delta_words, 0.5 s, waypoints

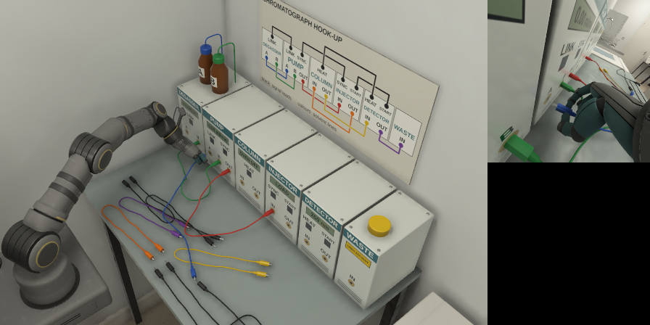R -155 1115 1199, 30 92 24, 63 0 -77, 1, tips 15 29 90, 17 48 91, 5 38 53. Base. Camera 1163, -1 68 73, 100 1 0

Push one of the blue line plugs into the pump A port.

R right 4 down 1 away 3 tipaway 1 tipright 1 close 1t501505498i499495498m500500499 B500500500
